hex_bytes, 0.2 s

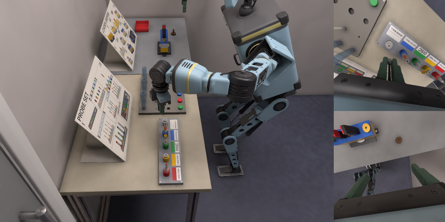R 109 717 1680, 0 100 0, -2 0 100, 110. L -27 821 835, -1 100 0, 38 0 -93, 11. Base. Camera 935, 0 70 71, 100 0 0

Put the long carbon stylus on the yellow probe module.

80080080080080080000077E96480B7F9813345FFF800800800
